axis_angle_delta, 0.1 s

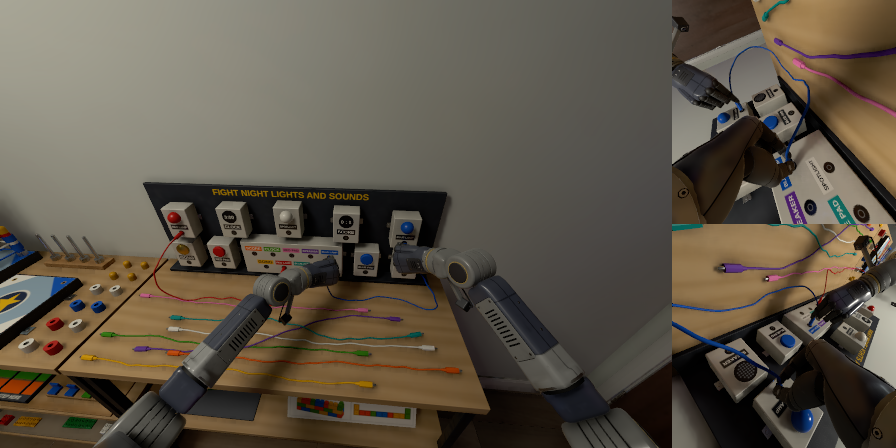R 680 -159 180, 94 -14 -30, 0 91 -42, 0, tips 15 37 124, 16 54 126, 6 43 65, -10 41 58, -22 40 53. L 683 79 109, 94 3 -33, 0 100 9, 0, tips 15 -37 124, 17 -54 126, 7 -45 65, -10 -41 58, -21 -41 53. Base. Camera 123 7 627, 84 7 -54, 8 -100 0

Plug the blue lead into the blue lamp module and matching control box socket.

right position: 0.7 0.3 -0.3; rotation: -0.65 -0.76 -0.02 0.3; gripper: 0.0; thumb: 0.0 0.8 -0.3; index: 0.1 -0.8 -0.3; middle: 0.0 0.0 0.0; ring: 0.0 0.0 0.0; little: 0.1 0.0 0.0
left position: 0.6 -0.1 0.0; rotation: 0.19 -0.98 0.04 0.3; thumb: 0.1 -0.8 -0.3; index: 0.1 0.8 -0.3; middle: 0.0 0.0 -0.1; ring: -0.1 -0.1 -0.1; little: 0.0 0.0 0.0
base: 0.0 0.0 0.0
